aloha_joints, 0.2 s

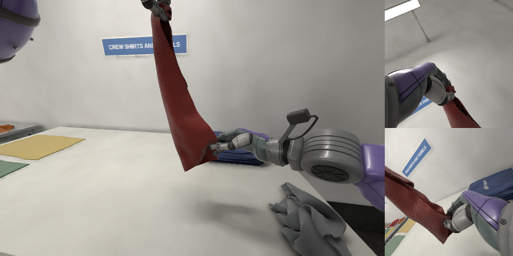R joints 123 55 -79 121 62 -28 110, 540 3 1029, 0 94 -34, 100 0 0, 0, tips 16 41 123, 20 57 125, 4 56 124, -12 52 122. L joints 151 47 -59 104 51 -64 49, 575 135 1346, 84 -23 -50, -48 13 -87, 4, tips 17 -40 123, 21 -59 125, 4 -59 125, -12 -54 122. Torso joints 275. Base. Head 9 20. Camera 217 14 1197, 93 14 -35, 15 -99 0
[2.638, 0.823, -1.025, 1.820, 0.892, -1.111, 0.851, 0.05, 0.017, -0.040, 0.123, 0.021, -0.059, 0.125, 0.004, -0.059, 0.125, -0.012, -0.054, 0.122, 2.142, 0.968, -1.375, 2.119, 1.077, -0.491, 1.922, 0.00, 0.016, 0.041, 0.123, 0.020, 0.057, 0.125, 0.004, 0.056, 0.124, -0.012, 0.052, 0.122, 0.275, 0.000, 0.000, 0.000, 0.149, 0.352]

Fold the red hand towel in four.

[2.639, 0.822, -1.025, 1.820, 0.891, -1.112, 0.850, 0.00, 0.017, -0.053, 0.117, 0.020, -0.049, 0.121, 0.004, -0.054, 0.123, -0.012, -0.055, 0.121, 2.142, 0.968, -1.375, 2.119, 1.076, -0.491, 1.922, 0.00, 0.017, 0.052, 0.118, 0.020, 0.047, 0.122, 0.004, 0.055, 0.123, -0.012, 0.052, 0.122, 0.275, 0.000, 0.000, 0.000, 0.148, 0.353]
